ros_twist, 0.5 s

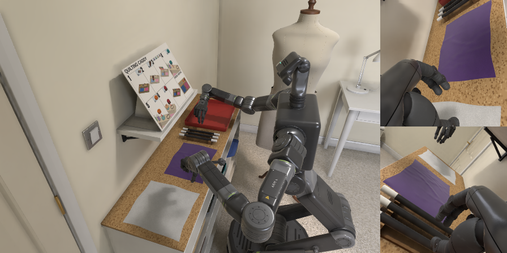R 533 -268 94, -1 39 -92, -1 92 39, 23, tips 15 28 124, 24 66 125, 6 66 125, -10 40 66, -22 39 60. L 422 259 136, 17 0 -98, -49 86 -9, 44, tips 15 -17 124, 24 -76 126, 6 -76 125, -10 -40 67, -22 -39 59. Base. Camera 124 1058 961, 29 -79 -55, -94 -33 -3

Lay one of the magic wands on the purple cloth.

right_twist: {linear: {x: 0.000, y: 0.027, z: -0.093}, angular: {x: 0.00, y: -0.01, z: -0.03}}
right_gripper: {position: 0.023}
right_thumb: {thumb_x: 0.000, thumb_y: 0.000, thumb_z: 0.000}
right_index: {index_x: 0.000, index_y: 0.000, index_z: 0.000}
right_middle: {middle_x: 0.000, middle_y: 0.000, middle_z: 0.000}
right_ring: {ring_x: 0.000, ring_y: 0.000, ring_z: 0.000}
right_little: {little_x: 0.000, little_y: 0.000, little_z: 0.000}
left_twist: {linear: {x: 0.000, y: 0.000, z: 0.000}, angular: {x: 0.00, y: 0.00, z: 0.00}}
left_gripper: {position: 0.044}
left_thumb: {thumb_x: 0.000, thumb_y: 0.000, thumb_z: 0.000}
left_index: {index_x: 0.000, index_y: 0.000, index_z: 0.000}
left_middle: {middle_x: 0.000, middle_y: 0.000, middle_z: 0.000}
left_ring: {ring_x: 0.000, ring_y: 0.000, ring_z: 0.000}
left_little: {little_x: 0.000, little_y: 0.000, little_z: 0.000}
cmd_vel: {linear: {x: 0.000, y: 0.000}, angular: {z: 0.000}}
